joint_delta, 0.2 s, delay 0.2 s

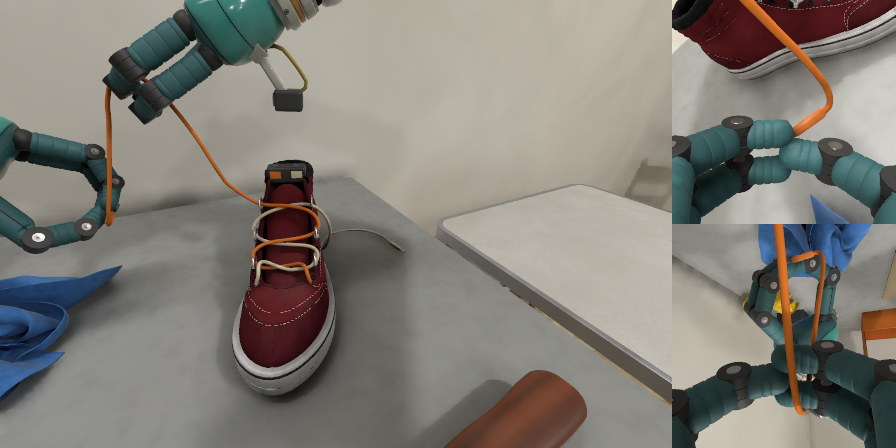R joints 86 44 -73 91 116 -33 -126, 508 97 1021, 10 84 -53, -99 11 -1, 0, tips 0 -5 128, 12 1 130, -12 1 130. L joints 76 70 -83 93 139 -37 -21, 514 152 913, 17 -74 -65, -83 25 -50, 0, tips 0 6 129, 12 -3 131, -12 -3 130. Torso joints 480. Base. Head -12 30. Camera 197 -19 1060, 85 -18 -50, -21 -98 0

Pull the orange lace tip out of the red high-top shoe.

Rt500504497i500497498m500497498 L500500500500500500500523t500515500i500484500m500484501 B500500500
